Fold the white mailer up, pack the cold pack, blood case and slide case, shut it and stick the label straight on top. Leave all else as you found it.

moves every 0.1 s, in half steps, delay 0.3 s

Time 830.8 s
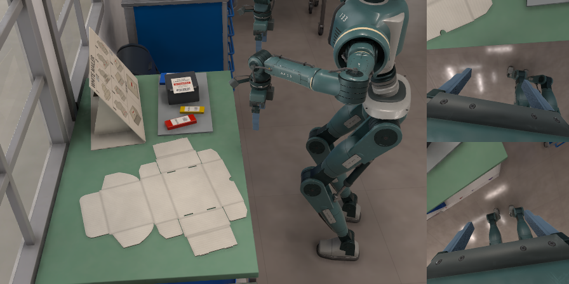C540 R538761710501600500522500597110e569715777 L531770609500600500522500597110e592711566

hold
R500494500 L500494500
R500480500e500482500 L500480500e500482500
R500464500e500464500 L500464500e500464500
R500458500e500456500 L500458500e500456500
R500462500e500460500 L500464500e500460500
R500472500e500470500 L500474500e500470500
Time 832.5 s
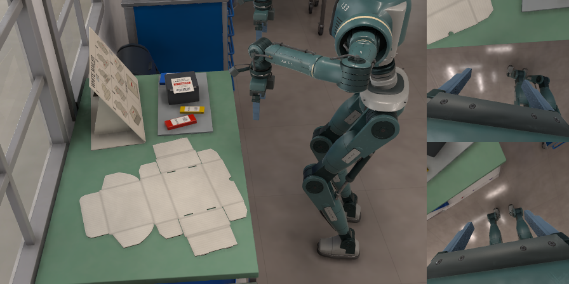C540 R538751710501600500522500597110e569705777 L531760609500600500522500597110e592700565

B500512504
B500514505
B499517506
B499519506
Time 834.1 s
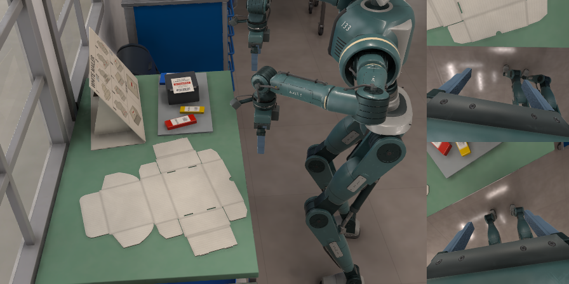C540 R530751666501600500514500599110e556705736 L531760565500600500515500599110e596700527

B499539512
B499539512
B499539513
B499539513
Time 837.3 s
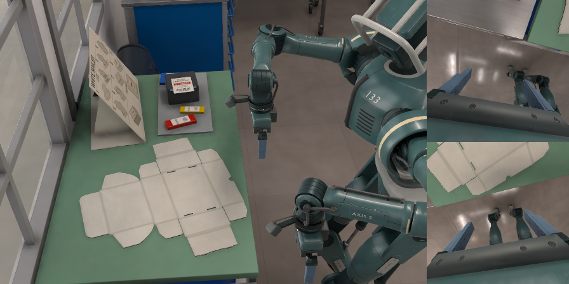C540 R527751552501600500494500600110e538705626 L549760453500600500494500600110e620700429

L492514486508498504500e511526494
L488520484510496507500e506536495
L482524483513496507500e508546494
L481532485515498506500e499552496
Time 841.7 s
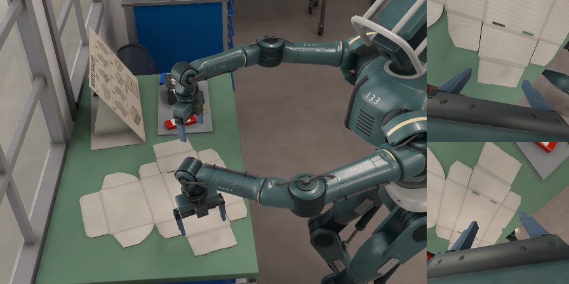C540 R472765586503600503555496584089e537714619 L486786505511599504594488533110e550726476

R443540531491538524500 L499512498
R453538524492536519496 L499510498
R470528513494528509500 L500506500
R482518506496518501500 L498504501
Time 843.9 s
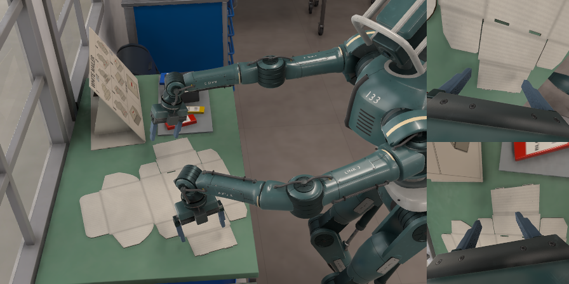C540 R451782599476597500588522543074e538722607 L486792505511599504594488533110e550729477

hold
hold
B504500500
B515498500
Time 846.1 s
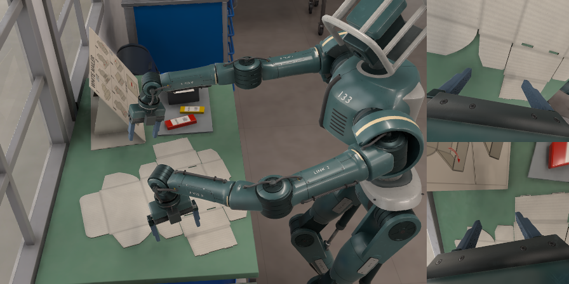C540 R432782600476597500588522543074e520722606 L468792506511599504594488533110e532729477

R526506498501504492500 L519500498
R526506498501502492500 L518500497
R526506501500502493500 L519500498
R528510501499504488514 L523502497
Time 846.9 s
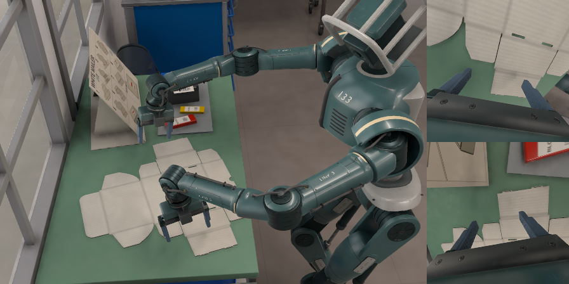C540 R444785600490599501592509538094e520725627 L477792505511599504594488533110e538730466

R511546501 L515522503
R506544501 L507522502
R502536503 L504518502
R503524500500502500500 L501514502
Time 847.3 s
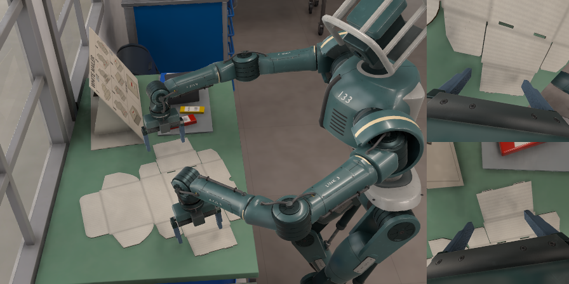C540 R452793600506600502594494533110e520729622 L485795506511599504594488533110e541732461

R507512500 L503510500500504500500
R512506503502504496496 L504510499500506497500
R521504504502506493500 L510508500
R530504507501506492492 L514508502500506497500
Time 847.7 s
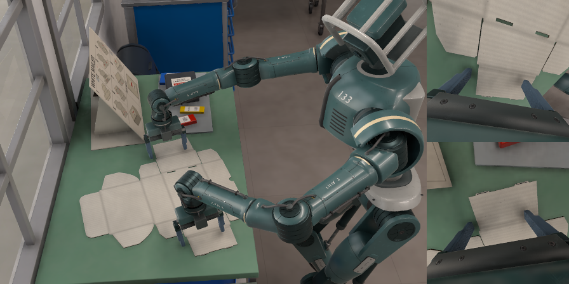C540 R453799600505600502594494533110e520732623 L485798506510599504594489533110e541733461

R540504510501506492500 L521508501501510494500
R551506511502510493493 L524508502501510494500
R560506512502512493500 L530508502501512494500e507496490
R568506513501512492494 L532508503502514493500
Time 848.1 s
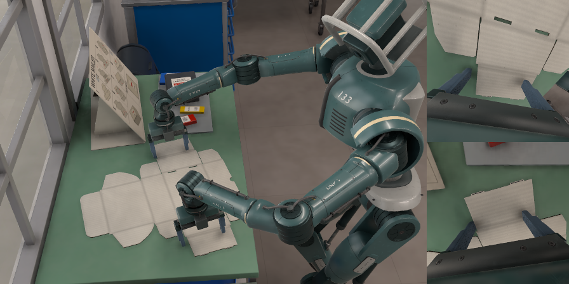C540 R456799601507600502595493529101e521732628 L486798505509600503595490530110e542733460

R570506512501512494500 L532508503502514493500
R570506512501514494494 L534508504501512494500
R570508512501514494500 L536508505501512494500
R566508510501512494494 L534506504502512493500
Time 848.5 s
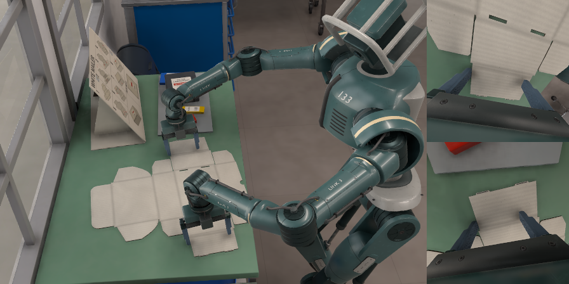C540 R467799603509600502597490522088e524733643 L490798505509600502597490522110e544732458

R560508509501510494500 L528506504502512493500
R550508507501510494500 L525508503501512494500
R538508506501508494500 L520508503500510493500
R526508505500506493500 L515506503
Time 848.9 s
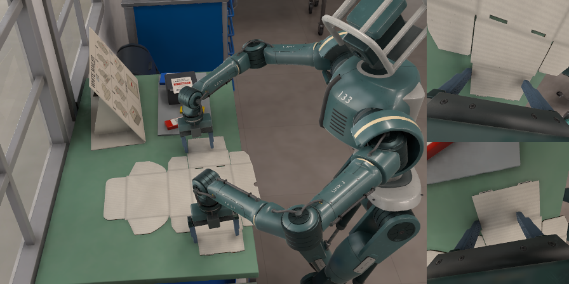C540 R483799605509600501599491512077e531734658 L496798506509600501599491512110e546732454

R516508505
R511508504502502493497
hold
R507508502
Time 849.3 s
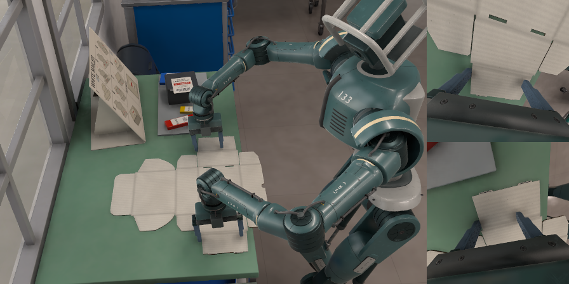C540 R488799606510600500599490507077e533735661 L499798506510600500599490508110e547732454

hold
hold
R507494502 L510492503
R506478501498498494486 L510478507500504497500
R487468490489494496500 L513470520504502515500
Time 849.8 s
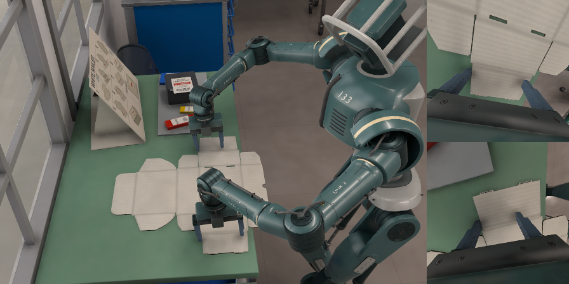C540 R489799606510599501599490506075e533734661 L499798506510600500599490508110e547732454

R471470475480488493473 L523474540506502534495
R453474455474484492500 L544478570507502542500
R442478444474484492476 L560480598507502542497
R447486437475484494500 L566484613506502544500
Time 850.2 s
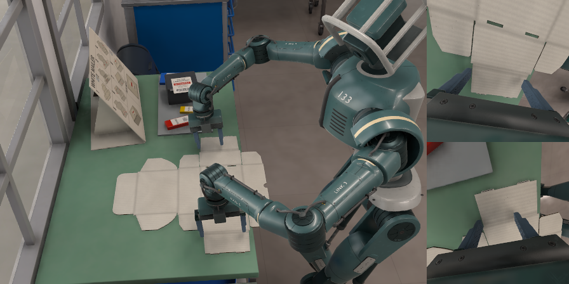C540 R488795605513599498599487509064e533733661 L501794508506600501600494506110e548730452

R459494436474484495479 L570488618506504544500e458520550
R469504436474484495500 L564492607508504540500e454532568
R473510435475484494478 L551498589507502535500e457540576
R478516441475484494500 L538522566504500522500
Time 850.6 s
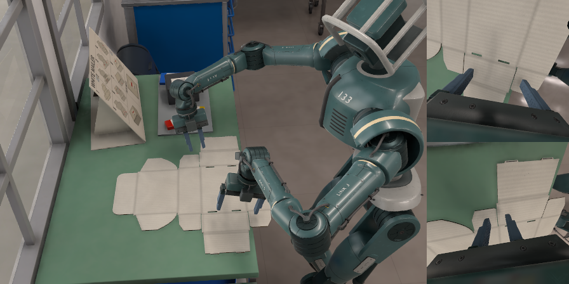C540 R477791593520596480596484523031e526734649 L513790528473596506596527505102e549732452

R484520452476486495500 L524546545503500508497
R490524470483490498500 L501556522500500500497
R494528482 L481552505
R497534490498500501500 L469530499
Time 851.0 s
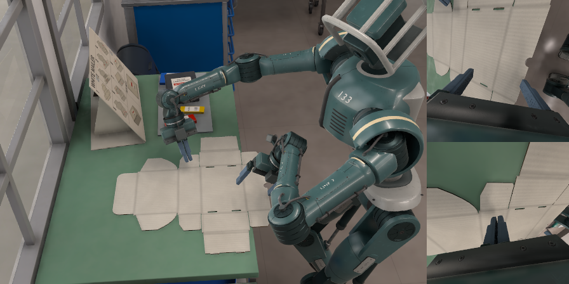C540 R471793578530588463591486540000e522737629 L525792549450586511586550505102e539743470

R498536494500502503500 L463502498502500499496
R499524498 L473456498504502499500
L482416499506502498494
L479400499506502495500e488438481
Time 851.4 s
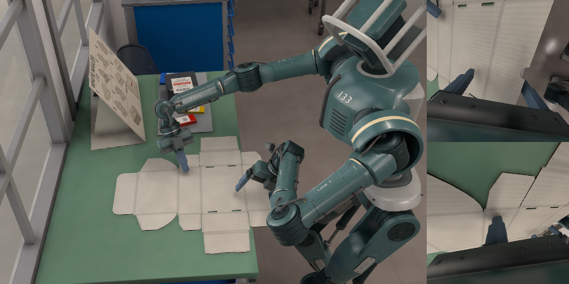C540 R470798574531586459589488543000e522739624 L521800551450586511587550505096e540745470

L472400499507504492494
L463404498508504491500
L450410498508502491493
L436418496507502490500
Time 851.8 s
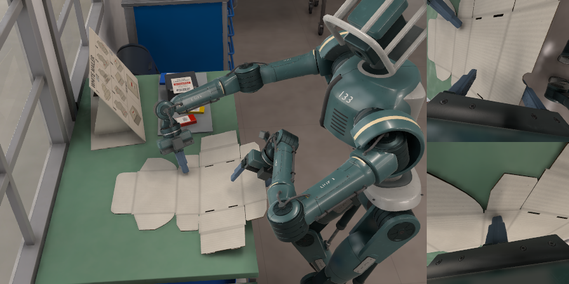C540 R470798574530586458590490543000e522739624 L517783550453587515588547505085e538733466

L426428496507504490493
L421438495509504488500
L415448494510502487493
L408460495509502486500
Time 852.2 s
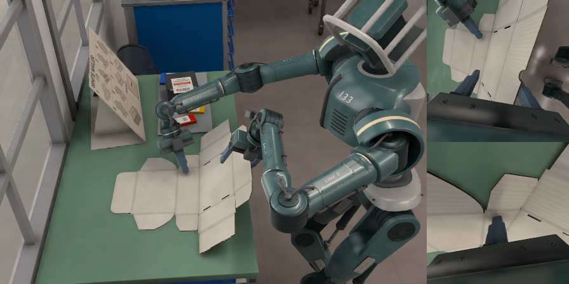C540 R470798574530586458590490543000e522739624 L506764550460589521591540505072e538724464

L404474493507502487494
L400488494509502486500
L405496495509502486500
L441502495
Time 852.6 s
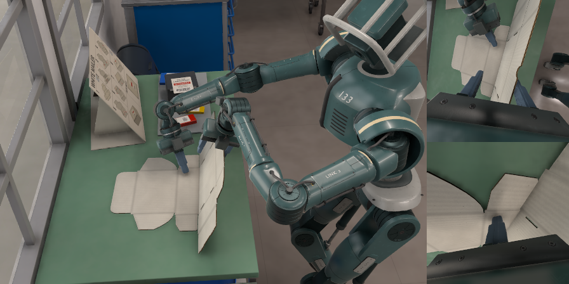C540 R470798574530586458590490543000e522739624 L487753549470591528595530505059e535721468

L485502497500500500506
L537504499496498508500e514494469
L580508502491496514513
L598518506491496517500
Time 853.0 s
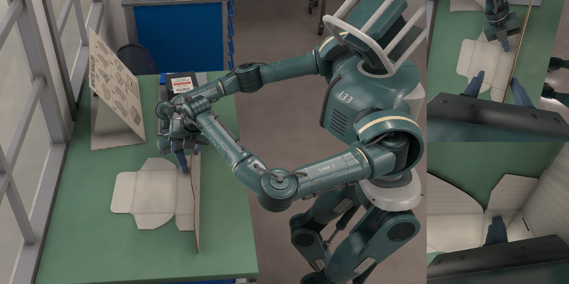C540 R470798574530586458590489543000e522739624 L472752548478592533597522505057e532721475

L598530506491498514507
L595546505491498512500
L589558505493496513506
L576568504491496512500
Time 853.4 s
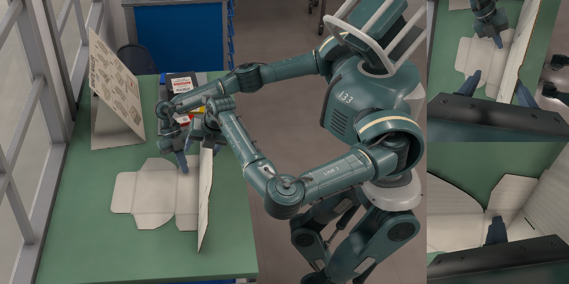C540 R470798574530586458590490543000e522739624 L487753549468591528595531506071e536720467

R503520500 L564574504492496509504
R512504496503500498500 L551572504493498508500
R521486489502496499500 L540566502495498506504
R532470483490478513500 L531560501495498504500
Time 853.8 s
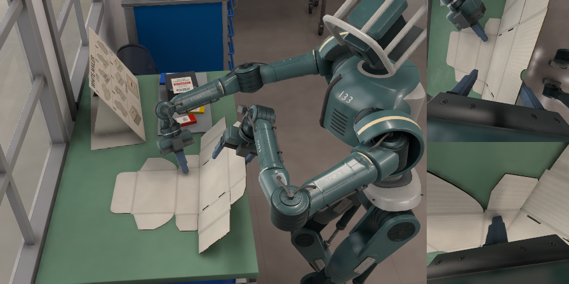C540 R470798574530586458590490543000e522739624 L507765550459588521591541505084e538725464

R537462482479458531500 L524556502495498504503e500528513
R544468482474448538500 L514556502494498505500e498524514
R546474478472444539500 L507558500495498504503
R546486475473444541500 L503556498497498502500
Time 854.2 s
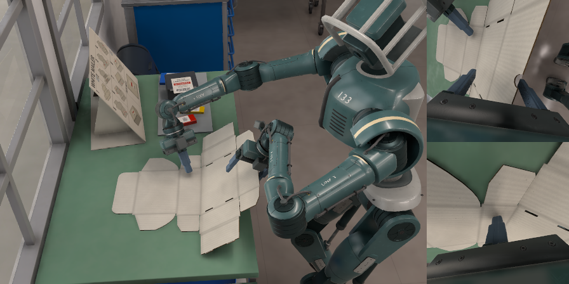C540 R475794571529586458584498554000e524740635 L517781550453587516588546505095e538735466

R546498475473444541500 L504554499497498502500
R545514476470444540500 L503552500
R539528475471446538500 L500548500498500501500
R528534481481462527500 L500530500
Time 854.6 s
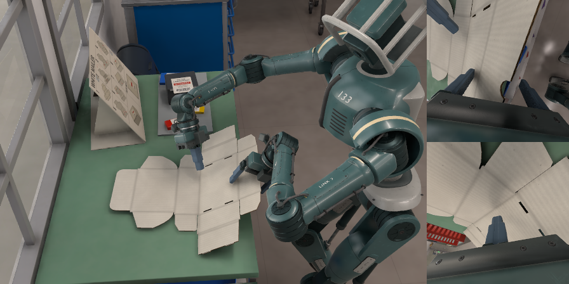C540 R485790566522584451550534580000e528744646 L519793550450586513587549505098e539741469

R516534488489478516500 L500510500498500501503
R508536494495490506500
R504536495
R502526499
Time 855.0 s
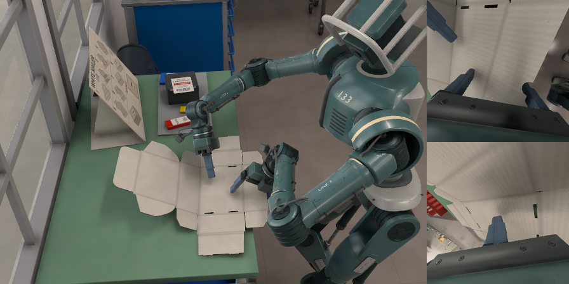C540 R492795562520580443513555582000e532749648 L519802550450586512586550505098e540745469

hold
hold
hold
hold
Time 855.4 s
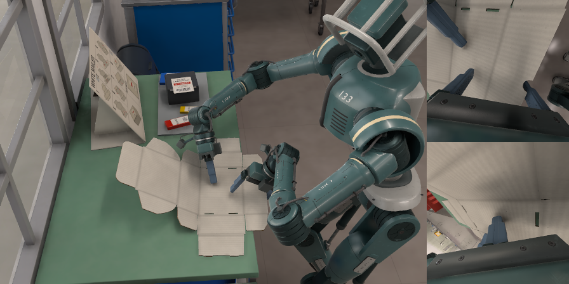C540 R493798561519579441507558581000e533752648 L519801551449585511586551505101e540745470

hold
L496500498
hold
L497502500
hold
L499500498500500497497
L496494488502506499500
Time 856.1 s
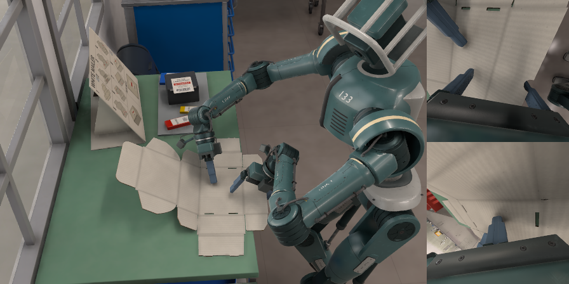C540 R493798561519579441507559581000e533752648 L519801550449585511586551505101e540745469

L496486478504512499493
L498472481506510498500
R504524499 L500460493509508496492
L497454500511508491500e507464472
L492452499513508487486e508458471
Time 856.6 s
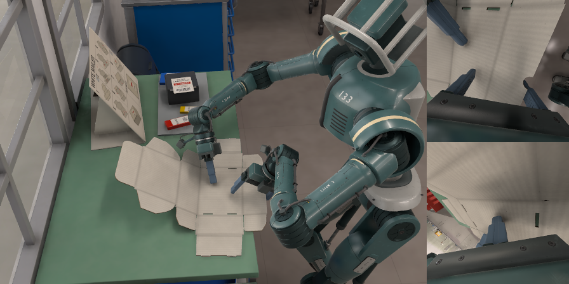C540 R493798561519578441507559581000e533752648 L519799547451586516587550501093e543742463

L477456500517508482500
L462462499520508477481
L449472499517506472500
L446484499512504470487
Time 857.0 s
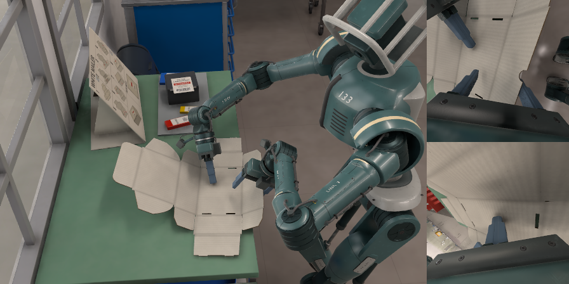C540 R492798561519578441507559580000e533752648 L519790547459587526590543500073e545734457

L444498500508502468500
L442510499504500469500
L444520500501500474500
L452532499500500480500
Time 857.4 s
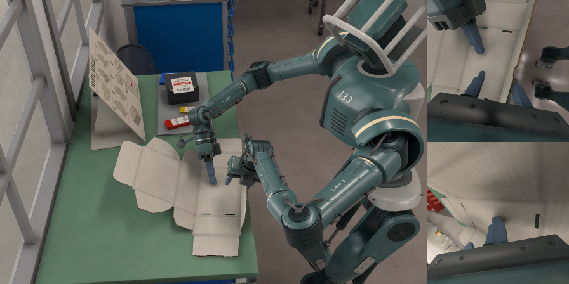C540 R492798560518578441507559580000e533752648 L509786547479591537598522500051e544730457

L463540498499498486500
R508520501 L476542498500498490500
R506500498 L482538496
R505478496504500495512 L485534497
